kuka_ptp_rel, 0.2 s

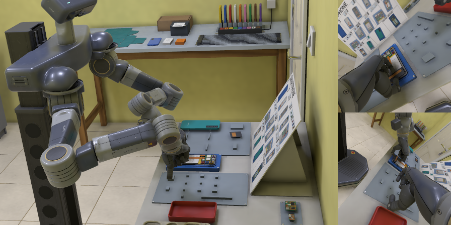R joints 70 79 -82 93 114 -85 -69, 416 -256 89, 0 0 -100, -2 100 0, 28, tips 16 17 107, 16 77 108, 6 44 74, -10 40 66, -21 39 59. L joints 9 55 -86 111 18 -105 84, 389 -33 19, 2 0 -100, -100 3 -2, 10, tips 17 -29 106, 18 -63 108, 7 -43 70, -10 -41 62, -22 -40 56. Torso joints 494. Base. Camera 700 -1602 895, -19 90 -40, 98 17 -8

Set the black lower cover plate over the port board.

R: GRIP(28.3)
L: PTP_REL {A1 0.44, A2 -0.41, A3 -0.89, A4 0.22, A5 -1.03, A6 0.59, A7 0.47}
L: GRIP(8.2)
